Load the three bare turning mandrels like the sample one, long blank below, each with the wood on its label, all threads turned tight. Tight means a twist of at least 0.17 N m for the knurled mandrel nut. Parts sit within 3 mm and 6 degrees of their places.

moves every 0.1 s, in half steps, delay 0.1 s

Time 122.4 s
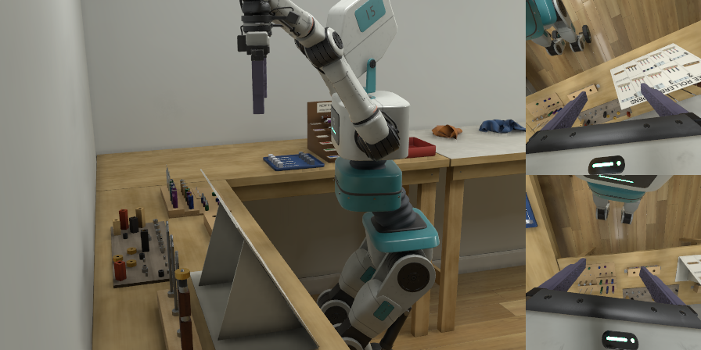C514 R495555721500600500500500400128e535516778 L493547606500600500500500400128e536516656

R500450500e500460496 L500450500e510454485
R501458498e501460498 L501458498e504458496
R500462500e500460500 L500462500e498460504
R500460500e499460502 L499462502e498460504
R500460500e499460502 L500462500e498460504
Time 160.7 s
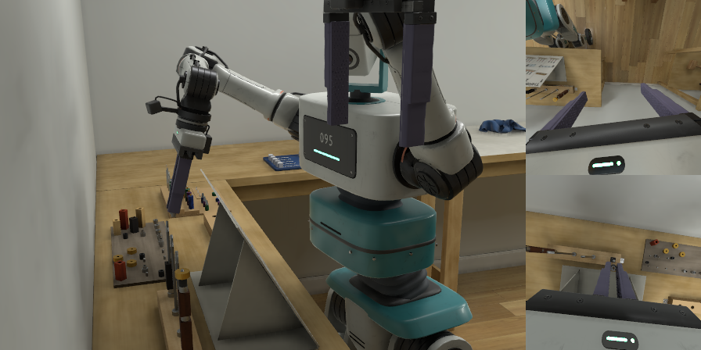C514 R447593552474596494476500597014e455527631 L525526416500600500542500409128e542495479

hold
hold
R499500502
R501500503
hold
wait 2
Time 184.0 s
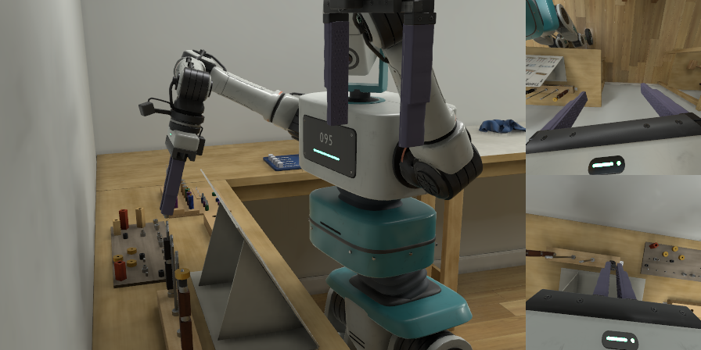C514 R444594551474596494475500597014e454529631 L525526416500600500542500409128e542495479

R500548500
R499570502e490524497
R500554500
R500528500
R500508500
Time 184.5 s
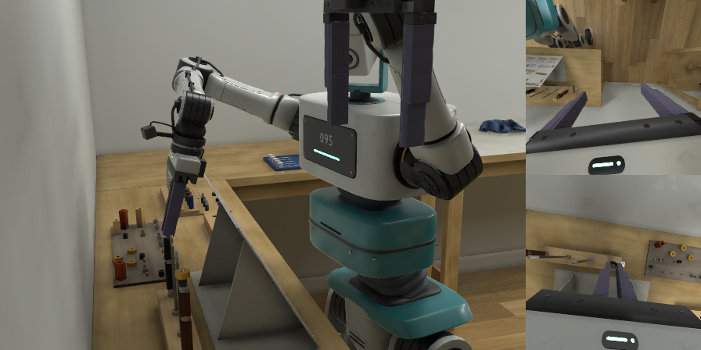C514 R444607551474596493475500597014e452534630 L525526416500600500542500409128e543495479

hold
hold
R500500500500500500511
hold
hold
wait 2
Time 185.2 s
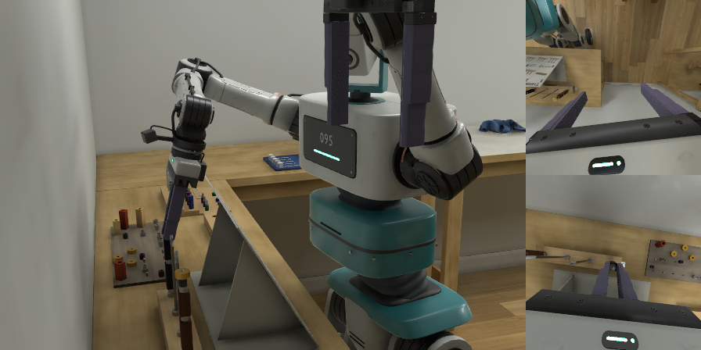C514 R444607551474596493475500597025e452534630 L525526416500600500542500409128e543495479

hold
R502498501
R512490504
R527478509
R539468524500506500500
R540466540500512500500
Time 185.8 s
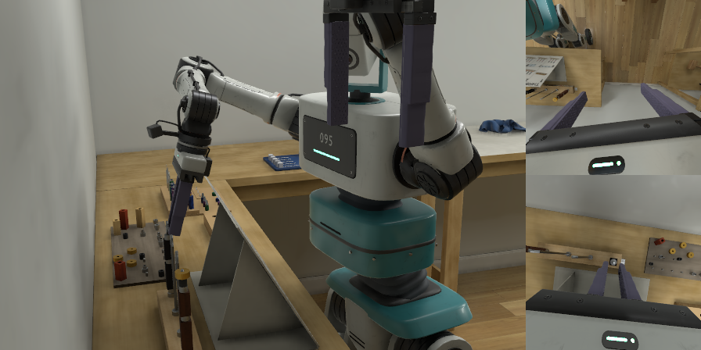C514 R449603554474596494477500597025e453531632 L525526415500600500542500409128e543495479

R508492564500524500500
R468524580501536498500e513518563
R447540587501540498500e515528568
R445540586500540500500e516532566
R449538588500540500500
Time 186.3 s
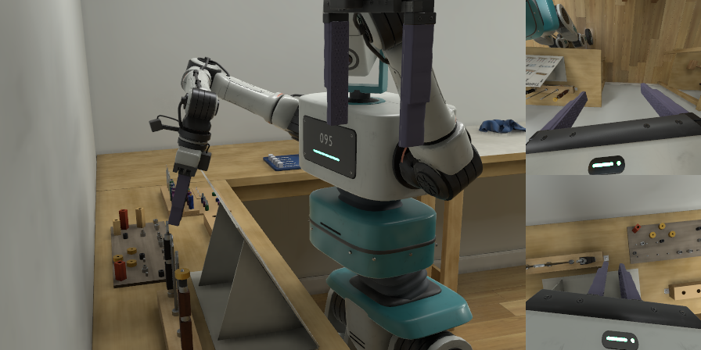C514 R442608575473596502508501600025e457536649 L525526416500600500542500409128e543495479

R447538587502540501500
R447540587502540501500
R447538587502540501500
R447538587500540500500
R448538586500540500500e523522534
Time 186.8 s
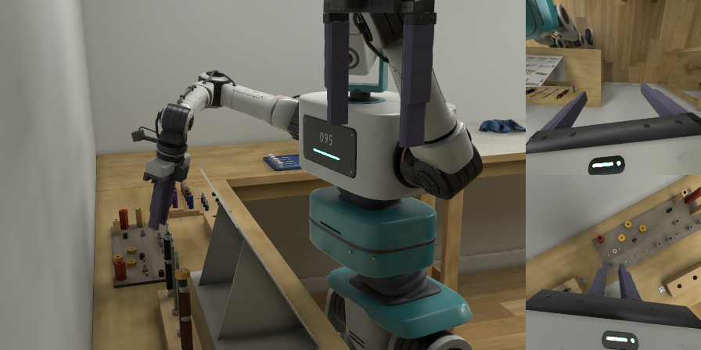C514 R428618599476597511544500590025e464547663 L525526416500600500542500409128e542495479

R449542584502540501500
R450546580502538501500
R459564567502532501500
R470576550501522503500
R483566525499512502500
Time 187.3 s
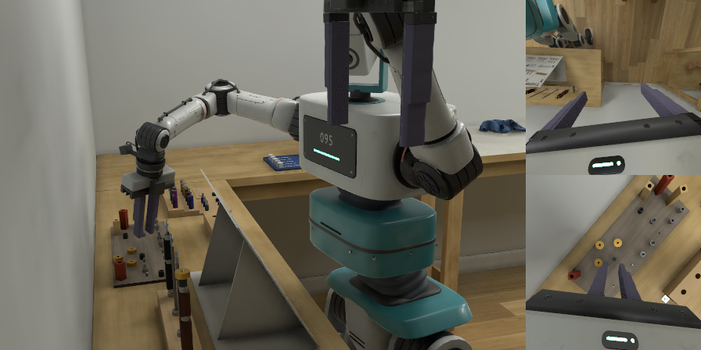C514 R416634618481596519570500571025e467553668 L525526416500600500542500409128e543495479

R494544508
R499520502
R500506500
hold
hold
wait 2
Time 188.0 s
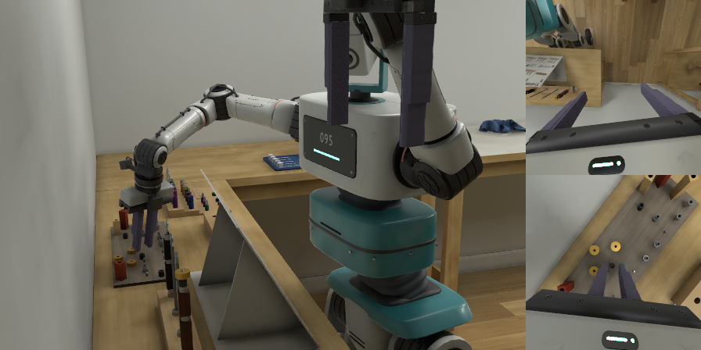C514 R415640620481596519572500570025e467555668 L525526416500600500542500409128e543495479

R501500498
hold
R501500498
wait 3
R498512499
R496526500
R496532500e490500488
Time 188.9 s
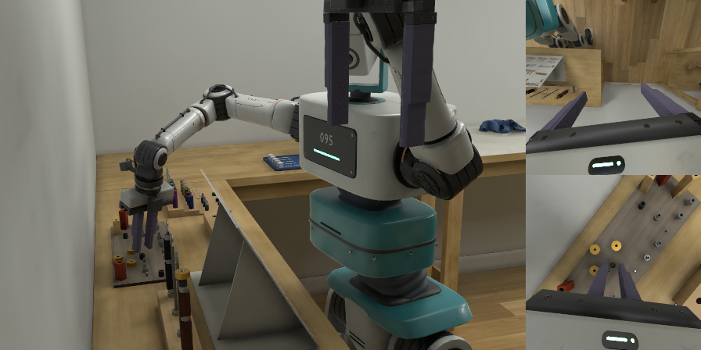C514 R415643619482596519572500570025e466555667 L525526416500600500542500409128e543495479

R497528501
R500516500
hold
hold
R500500500500500500475
hold
